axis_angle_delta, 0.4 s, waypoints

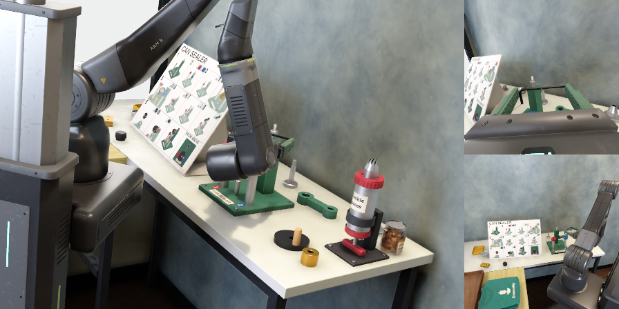R 255 -393 195, 97 -24 1, -24 -97 0, 94. Base. Camera -1194 -546 642, 93 15 -33, 21 -97 14

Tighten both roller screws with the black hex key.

position: -0.4 -1.7 -2.1; rotation: 0.01 0.05 1.00 5.4; gripper: 8.6
base: 0.0 0.0 0.0
